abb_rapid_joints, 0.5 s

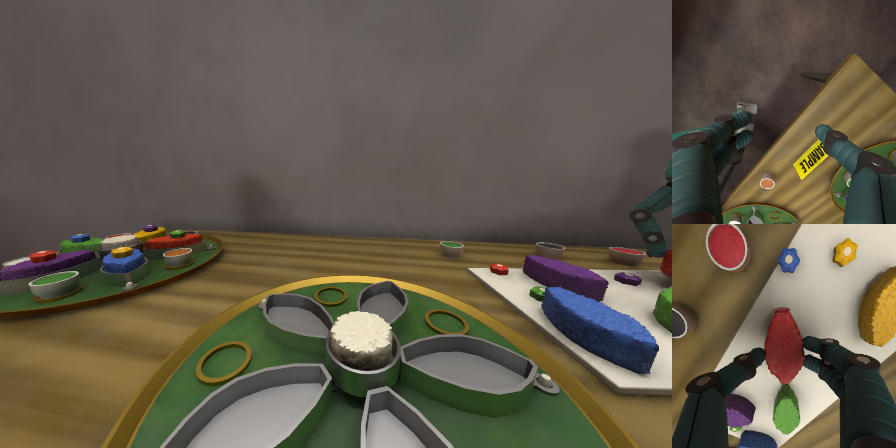R joints 82 127 -82 109 -69 64 -22, 331 -560 61, 1 1 -100, -93 -36 -1, 40, tips 0 -29 145, 12 28 147, -12 28 147. L joints 104 132 -75 130 -69 86 33, 304 442 153, 0 0 -100, 99 17 0, 70, tips 0 44 145, 12 -43 146, -12 -43 147. Torso joints 391. Base. Camera 187 -25 167, 94 -26 -23, -26 -96 0
T_ROB_R: MoveAbsJ [82.4,126.8,-82.0,109.2,-69.4,64.0,-21.9], vmax, fine, tool0;
T_ROB_R: g_MoveTo 39.6;
T_ROB_R: Set_thumb [0.0,-28.8,145.4];
T_ROB_R: Set_index [11.5,27.9,146.7];
T_ROB_R: Set_middle [-11.5,27.7,146.7];
T_ROB_L: MoveAbsJ [104.4,131.5,-75.2,130.0,-69.1,85.7,33.0], vmax, fine, tool0;
T_ROB_L: g_MoveTo 69.5;
T_ROB_L: Set_thumb [0.0,43.7,145.5];
T_ROB_L: Set_index [11.5,-42.7,146.5];
T_ROB_L: Set_middle [-11.5,-43.0,146.9];
Set_torso [390.9];
Set_base [0.0,0.0,0.0];

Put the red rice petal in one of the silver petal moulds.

T_ROB_R: MoveAbsJ [90.4,124.0,-75.3,123.4,-74.0,72.7,-50.9], vmax, fine, tool0;
T_ROB_R: g_MoveTo 24.6;
T_ROB_R: Set_thumb [0.0,-23.4,144.1];
T_ROB_R: Set_index [11.5,24.3,145.9];
T_ROB_R: Set_middle [-11.5,22.1,145.8];
T_ROB_L: MoveAbsJ [104.3,131.5,-75.4,130.0,-69.2,85.5,33.1], vmax, fine, tool0;
T_ROB_L: g_MoveTo 69.8;
T_ROB_L: Set_thumb [0.0,43.7,145.4];
T_ROB_L: Set_middle [-11.5,-43.7,146.8];
Set_torso [391.9];
Set_base [0.0,0.1,0.0];
